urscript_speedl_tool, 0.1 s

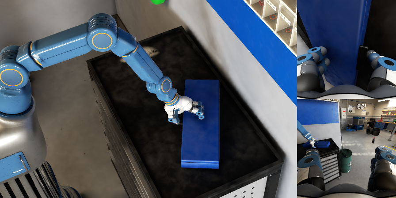R -650 1195 742, 99 9 -10, -10 4 -99, 115, tips 0 -72 116, 15 70 117, -15 70 117. L 32 1531 1185, 47 88 -1, -88 47 3, 80, tips 0 52 116, 15 -51 117, -15 -51 117. Camera 2557, -6 76 64, 100 8 0

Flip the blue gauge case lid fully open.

speedl(in_tool([0.000, 0.000, 0.000, 0.00, 0.00, 0.00]), a=5) # right
rq_move(0) # right
set_thumb([0.000, 0.000, 0.000]) # right
set_index([0.000, 0.000, 0.000]) # right
set_middle([0.000, 0.000, 0.000]) # right
speedl(in_tool([-0.003, -0.028, -0.021, 0.00, 0.00, 0.00]), a=5) # left
rq_move(77) # left
set_thumb([0.000, 0.000, 0.000]) # left
set_index([0.000, 0.000, 0.000]) # left
set_middle([0.000, 0.000, 0.000]) # left
